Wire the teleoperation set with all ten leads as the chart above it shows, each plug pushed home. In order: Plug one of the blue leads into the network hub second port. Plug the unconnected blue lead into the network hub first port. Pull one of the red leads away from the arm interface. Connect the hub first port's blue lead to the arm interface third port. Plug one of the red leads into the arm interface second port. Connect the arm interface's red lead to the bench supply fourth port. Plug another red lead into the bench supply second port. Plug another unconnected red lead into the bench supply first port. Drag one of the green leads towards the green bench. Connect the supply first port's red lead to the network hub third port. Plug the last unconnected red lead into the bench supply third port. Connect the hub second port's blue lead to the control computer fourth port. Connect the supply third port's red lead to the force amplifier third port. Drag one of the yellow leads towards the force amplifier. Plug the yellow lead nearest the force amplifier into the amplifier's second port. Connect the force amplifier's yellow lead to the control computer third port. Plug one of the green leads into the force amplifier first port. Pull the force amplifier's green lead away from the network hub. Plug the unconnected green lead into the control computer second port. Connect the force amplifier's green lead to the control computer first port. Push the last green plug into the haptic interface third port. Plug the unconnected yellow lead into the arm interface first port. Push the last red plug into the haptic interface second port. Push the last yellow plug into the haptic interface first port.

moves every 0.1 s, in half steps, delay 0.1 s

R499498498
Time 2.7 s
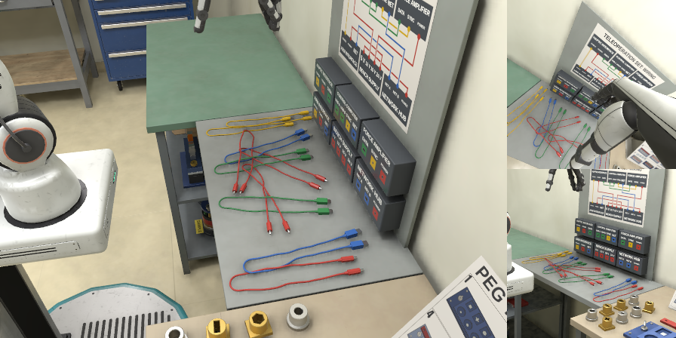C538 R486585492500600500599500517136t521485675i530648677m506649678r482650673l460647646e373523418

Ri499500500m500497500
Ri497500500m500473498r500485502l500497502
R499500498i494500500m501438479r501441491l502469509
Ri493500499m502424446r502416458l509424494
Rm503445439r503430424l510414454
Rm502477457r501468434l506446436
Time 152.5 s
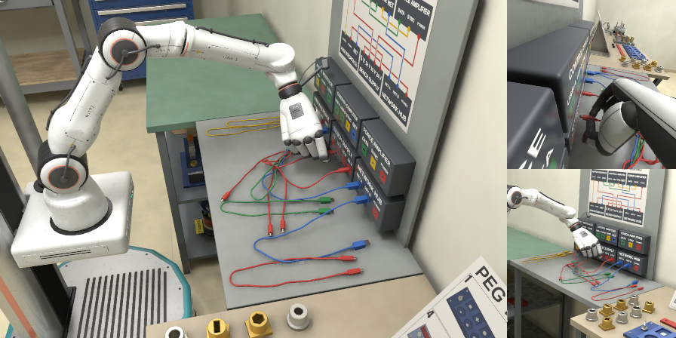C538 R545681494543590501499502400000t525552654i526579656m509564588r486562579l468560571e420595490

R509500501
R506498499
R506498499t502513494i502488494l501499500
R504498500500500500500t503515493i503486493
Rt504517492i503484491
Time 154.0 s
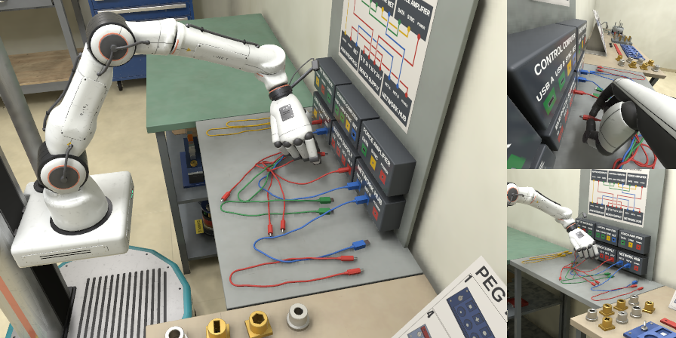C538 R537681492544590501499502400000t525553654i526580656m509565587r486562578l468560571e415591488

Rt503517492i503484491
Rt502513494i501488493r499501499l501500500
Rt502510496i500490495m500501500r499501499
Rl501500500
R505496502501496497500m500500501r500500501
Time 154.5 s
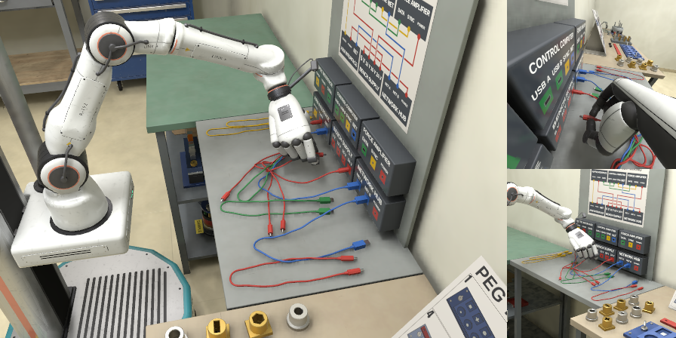C538 R537681492543590501498502400000t525553654i526580656m509564588r485562578l468560571e414591488

R518494505502490490500
R525494507502490490500
R528496505t503513494i502488494r500499500l500499501
R523498503t503511495i502490495
R513498501
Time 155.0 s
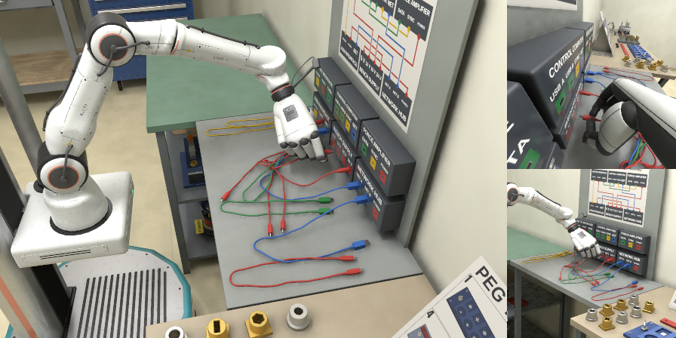C538 R543681494547588505504503400000t525553654i526580656m509564589r486561579l468559572e415591488

R506496499t502513494i502488494
Rt502511495i502490495
hold
hold
R500500500
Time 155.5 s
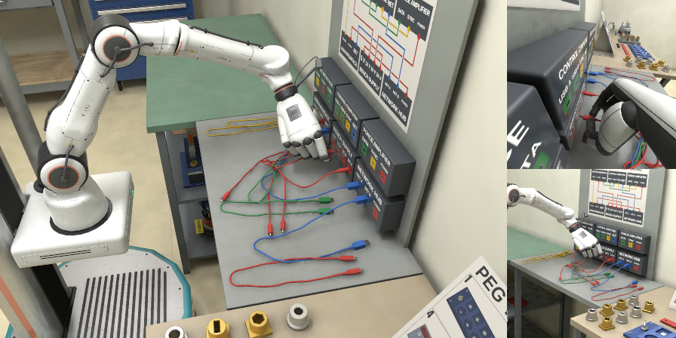C538 R544680494547588505504503400000t525552654i526580656m509564589r486561579l468559572e417593488

hold
R503500501
R506498499
R507500501
R506498499
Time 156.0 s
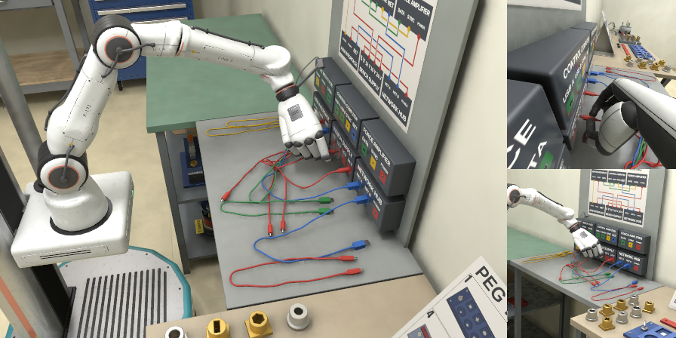C538 R546681494547588505504503400000t525552654i526580656m509564589r486561579l468559572e418593489

Rt502513494i502487493l501500500
Rt503516492i503485491
Rt504518491i504483490
Rt504520490i504481489
Rt504522488i503479487
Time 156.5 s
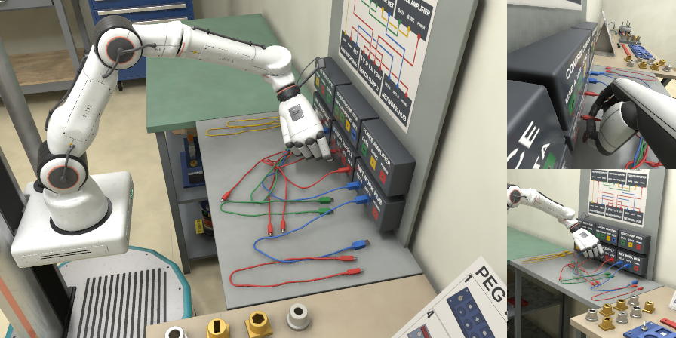C538 R546681494547588505504503400000t525553654i528580656m509564589r486561579l468559572e418594489

R503496501t504523487i503478486
hold
R503498501t505523488i504478487
R504498500
hold
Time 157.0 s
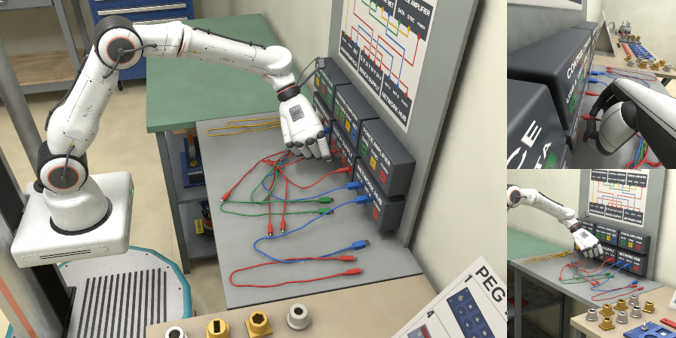C538 R546681494547588505504504400000t524554653i526580656m509564589r486561579l468559572e419594489

R504496500
hold
hold
R504496500501502502500
R505494502500504504500
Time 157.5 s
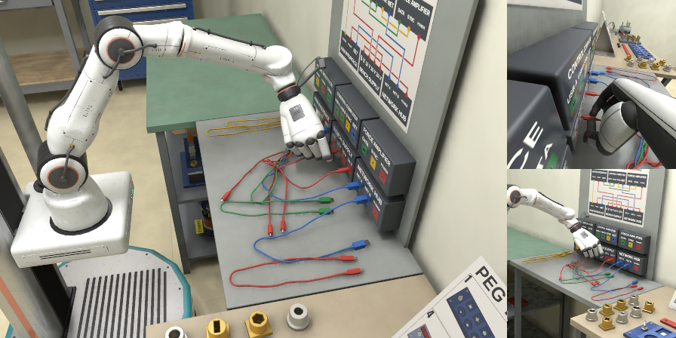C538 R547681494547588505504504400000t524554653i526580656m509564589r486561579l468559572e419594489

R505494502498504505500
R505494502498504505500
R507494501500504504500
R507494501
R507496501
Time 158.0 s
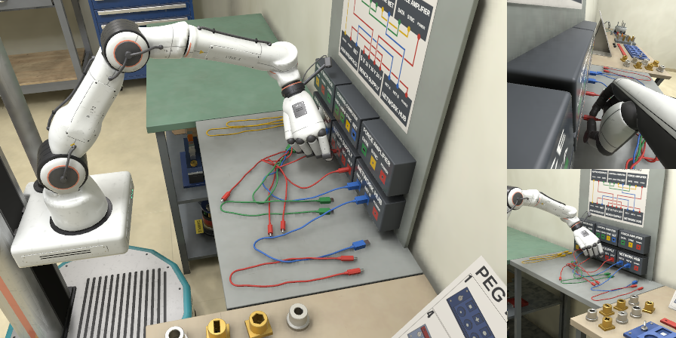C538 R547680495543590502499503400000t523554654i526580656m509564589r486561579l468559572e422596490

R507496501
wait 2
R504496500498500501500t503512494i502488494
R503496501t501500500i500499500
Rt500499500i500501500
R502498499500498500500t500498500i500501500
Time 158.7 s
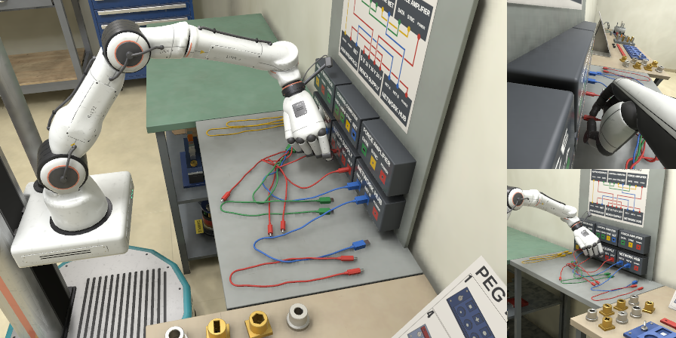C538 R547680495543590501498502400000t523553654i526581656m509564589r486561579l468559572e422597491

Rt500498499i500501499
R499496498501496502500
R497496497499486503500
R493498494498480505500
R491498493498478505500t501500501i500501500m500500501r500500501l500500501
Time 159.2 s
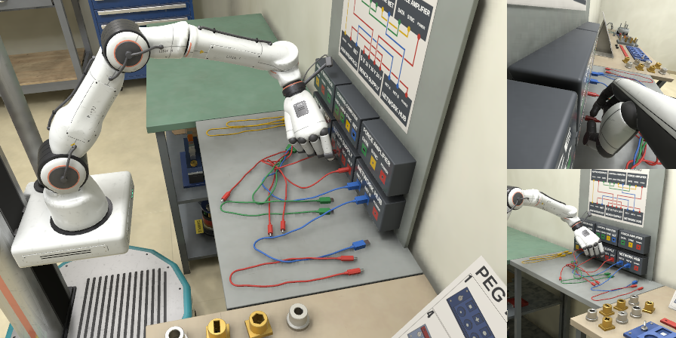C538 R547680495542591504504502400002t523550653i526583656m509564589r486561579l468559572e421596490

R493496494497480503500m500498506r500498505l501498504
R496498495t501499501i500501501m500497510
Ri500501501m500498511r500497509l501498508
Rm499500509l501500505
Rm499500503r500500505l501499503
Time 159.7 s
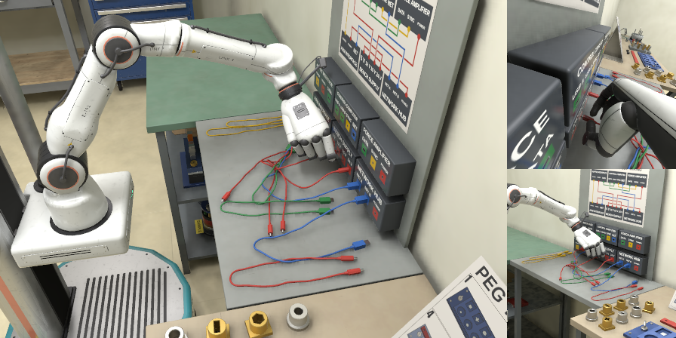C538 R546680494539592507517501401001t524550654i526584656m510561598r486558585l469557577e418593488

Rt501503500i500497500m499501504r500500505l501499505
Rt500505500i500495500
Ri500495500
Rt500503501i501495500
Rt500503501i500495500m500500501
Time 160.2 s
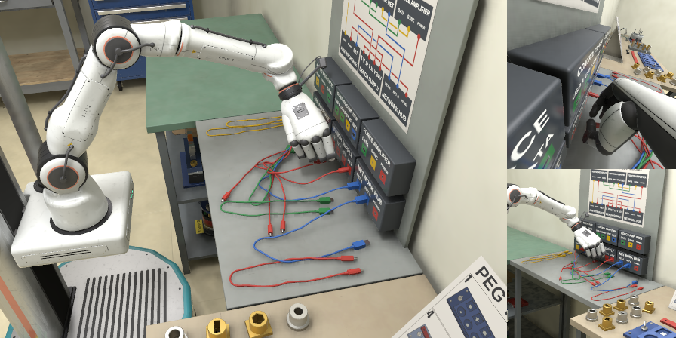C538 R546680494539592507517500401000t524554654i526581657m509562604r486557594l470555585e418593488

Rt500503500i500494499
Rt500504500
Rt501503498i501495498l500500499
Rt502513493i503487492m500500497r500500497l500501497
Rt503521487i504479486m500500495r500500496l501501496
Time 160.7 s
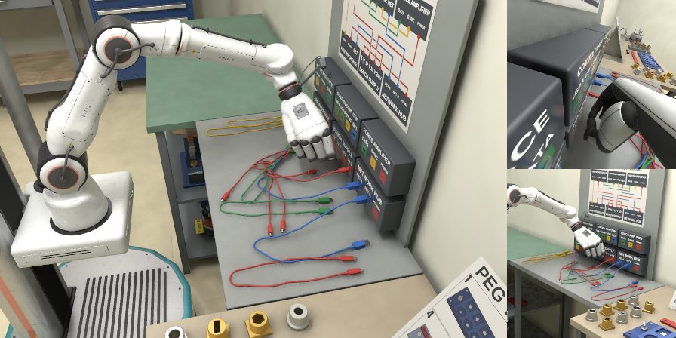C538 R546680494539592507517500401000t524557655i526576657m509561605r486557594l470555585e418593488

Rt503517491i503483490r500500496l502501496
Rt501511494i501489493m500500495r500500496l501501496
Rt501505497i501494496m500500496r500500496l501501497
Rt501500499i501499499m500500496r500501496l500500497
Rt500497500i500502500m500500496r500501496l500501497
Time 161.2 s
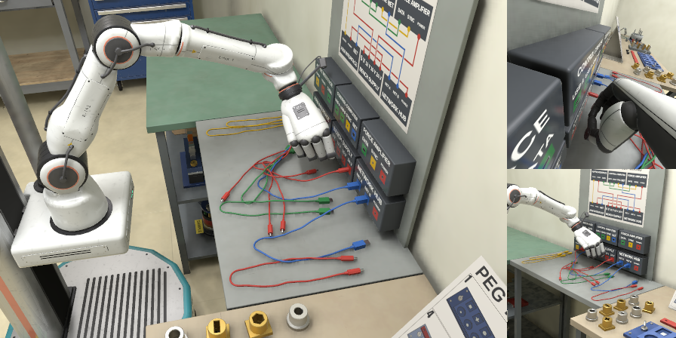C538 R546680494539592507517500401000t524559653i527574656m509562598r486557587l470557579e418593488

Rm501500496r500501496l500501497
R500498500501502502500m500501497r499501497l500501498
R501498502501504502500t501503498i501497498m500501501r499501500l500499501
R503498501501504502500t502513494i502488493r500501502
R507496501499504503500t504521488i504480487m500500501r500501500l501500500
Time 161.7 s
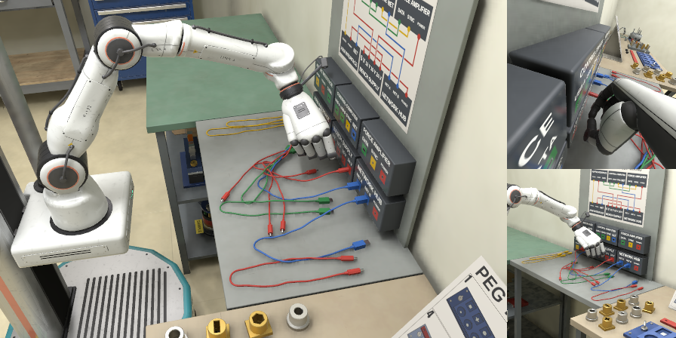C538 R546680494538592507515501401000t524556653i528575656m509562593r486559583l469558575e419594488

R509496501498504501500t503519490i503483489m500501496r500501497l501501497
R507498501500502500500t503513493i502488492
R506498499t503508495i503492495m500501496r500501496l500501497
R504498500t502503498i502497498m500501496r500501497l500501497
Rt501498500i501501500m500501496r500501497
